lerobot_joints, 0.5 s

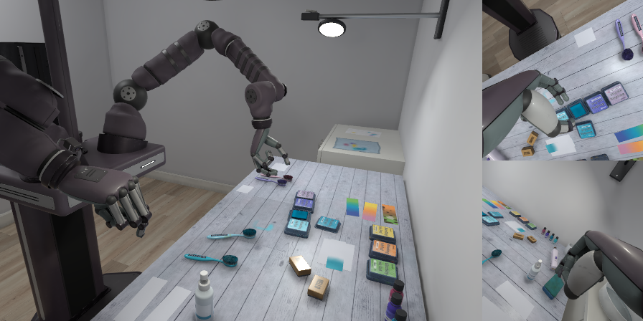R joints 101 24 88 131 4 1 -51, 513 -321 230, 28 22 -93, 92 23 33, 0, tips 22 47 89, 16 42 141, 7 35 80, -9 32 70, -22 32 63. L joints 32 36 32 99 127 -51 40, 609 259 172, 68 15 -72, 70 16 70, 38, tips 15 -16 140, 24 -69 141, 7 -69 141, -9 -32 70, -23 -32 62. Torso joints 558. Camera 864 -701 541, -36 87 -34, 92 39 2
{"right_j1.pos": 100.9, "right_j2.pos": 24.4, "right_j3.pos": 87.8, "right_j4.pos": 130.9, "right_j5.pos": 3.9, "right_j6.pos": 1.0, "right_j7.pos": -50.6, "right_grip.pos": 0, "right_thumb_x.pos": 21.9, "right_thumb_y.pos": 46.9, "right_thumb_z.pos": 89.0, "right_index_x.pos": 15.5, "right_index_y.pos": 42.1, "right_index_z.pos": 141.0, "right_middle_x.pos": 6.8, "right_middle_y.pos": 34.8, "right_middle_z.pos": 80.0, "right_ring_x.pos": -8.8, "right_ring_y.pos": 32.0, "right_ring_z.pos": 70.3, "right_little_x.pos": -22.2, "right_little_y.pos": 31.7, "right_little_z.pos": 63.0, "left_j1.pos": 32.4, "left_j2.pos": 36.2, "left_j3.pos": 32.2, "left_j4.pos": 99.4, "left_j5.pos": 127.2, "left_j6.pos": -51.3, "left_j7.pos": 39.5, "left_grip.pos": 33, "left_thumb_x.pos": 14.8, "left_thumb_y.pos": -15.7, "left_thumb_z.pos": 139.9, "left_index_x.pos": 23.8, "left_index_y.pos": -68.5, "left_index_z.pos": 140.6, "left_middle_x.pos": 6.5, "left_middle_y.pos": -68.6, "left_middle_z.pos": 140.7, "left_ring_x.pos": -8.9, "left_ring_y.pos": -32.3, "left_ring_z.pos": 69.8, "left_little_x.pos": -22.5, "left_little_y.pos": -32.1, "left_little_z.pos": 62.0, "t1.pos": 557.9}

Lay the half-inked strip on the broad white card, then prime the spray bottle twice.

{"done": true}
